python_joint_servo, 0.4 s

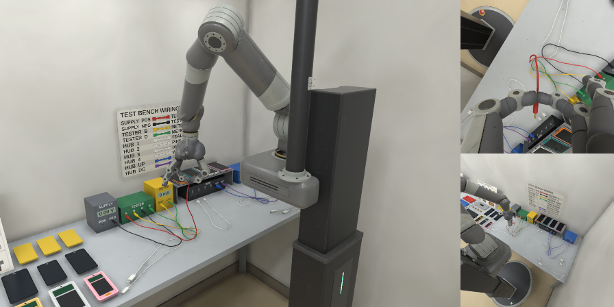R joints -85 43 -66 133 -105 -50 131, 413 174 240, 4 0 -100, 81 59 3, 0, tips 0 -12 158, 30 94 176, 0 8 160, -30 94 176. Torso joints 878. Base. Camera -559 854 721, 71 -64 -30, -67 -74 1
arm.servo_j([-1.481, 0.742, -1.159, 2.320, -1.838, -0.881, 2.287])
arm.gripper.move(0.000)
arm.move_thumb(0.000, -0.012, 0.158)
arm.move_index(0.030, 0.094, 0.176)
arm.move_middle(0.000, 0.008, 0.160)
arm.move_ring(-0.030, 0.094, 0.176)
torso.move(0.878)
base.move(0.000, 0.000, 0.000)

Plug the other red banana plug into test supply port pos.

arm.servo_j([-1.589, 0.781, -1.095, 2.149, -1.903, -0.947, 2.389])
arm.move_thumb(0.000, -0.008, 0.156)
arm.move_middle(0.000, 0.002, 0.157)
